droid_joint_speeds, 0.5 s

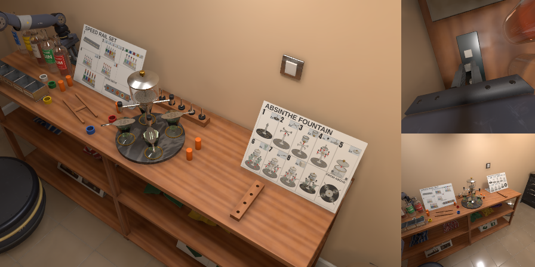R joints 5 92 16 -19 70 -92, 738 -124 27, 2 -31 -95, -100 -6 0, 15. Torso joints 582. Base. Camera -391 -1775 1290, 58 41 -71, 57 -82 0

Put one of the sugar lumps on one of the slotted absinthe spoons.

[0.00, -0.17, 0.14, 0.00, 0.03, -0.01, 0.90, 0.000, 0.000, 0.000, 0.000]
